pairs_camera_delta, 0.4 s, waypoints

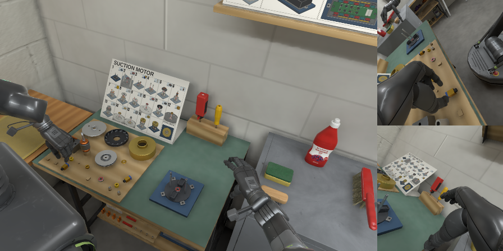R 143 184 911, -28 18 94, -12 -98 15, 96, tips 15 -12 123, 21 106 124, 4 106 125, -13 107 122, -28 104 102. L -502 129 1044, -6 77 64, -90 -32 29, 13, tips 15 -27 124, 15 -67 125, 6 -44 75, -10 -40 66, -21 -39 60. Base. Camera 868, 7 -76 -64

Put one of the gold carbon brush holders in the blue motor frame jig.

R: position x=+0 y=+0 z=+0 rotation rx=+0.0 ry=-0.1 rz=+0.1 thumb thumb_x=+0 thumb_y=+0 thumb_z=+0 ring ring_x=+0 ring_y=+0 ring_z=+0 | L: position x=+0 y=+33 z=+23 rotation rx=-0.1 ry=+0.4 rz=+0.3 grip=-1 thumb thumb_x=+0 thumb_y=+0 thumb_z=+0 index index_x=+0 index_y=+0 index_z=+0 middle middle_x=+0 middle_y=+0 middle_z=+0 ring ring_x=+0 ring_y=+0 ring_z=+0 little little_x=+0 little_y=+0 little_z=+0 | base forward=+0 left=+0 turn_left=+0.0
